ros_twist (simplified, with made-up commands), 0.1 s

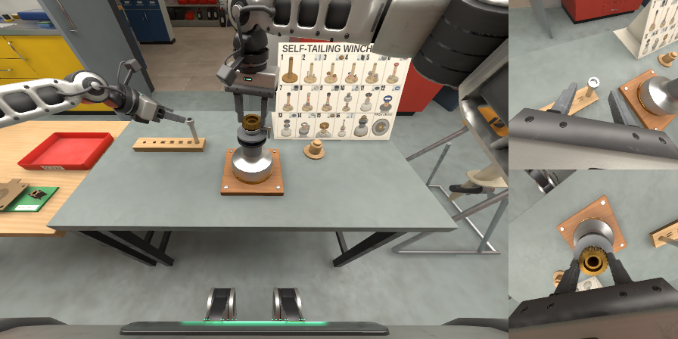R 499 6 218, -1 0 -100, 29 96 0, 50. L 599 254 166, 57 -48 -67, -65 -76 0, 58. Base. Head 0 50. Camera 117 0 470, 64 0 -77, 0 -100 0

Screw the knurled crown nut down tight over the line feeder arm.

right_twist: {linear: {x: 0.000, y: 0.000, z: 0.000}, angular: {x: 0.00, y: 0.00, z: -2.08}}
right_gripper: {position: 0.040}
left_twist: {linear: {x: 0.000, y: 0.000, z: 0.000}, angular: {x: 0.00, y: 0.00, z: 0.00}}
left_gripper: {position: 0.058}
cmd_vel: {linear: {x: 0.000, y: 0.000}, angular: {z: 0.00}}
head: {pan: 0.00, tilt: 0.00}
